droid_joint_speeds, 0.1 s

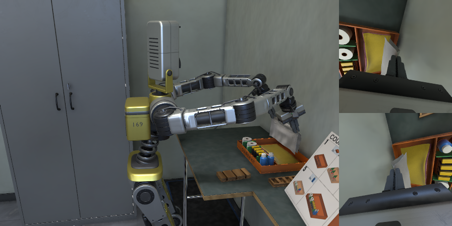R joints 103 20 -97 59 -90 70 -54, 656 -118 189, 43 11 -90, -90 -4 -44, 2. L joints 101 17 -93 61 -96 74 -43, 645 95 186, 43 -7 -90, 90 5 42, 2. Torso joints 437. Base. Camera -30 -1273 674, 8 95 -31, 100 -9 -1

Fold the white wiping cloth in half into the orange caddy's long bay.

[-0.16, -0.19, -0.03, -0.40, -0.12, -0.25, -0.19, 1.00, -0.15, -0.19, -0.01, -0.42, -0.10, -0.30, -0.17, 1.00, 0.000, 0.000, 0.000, 0.00]
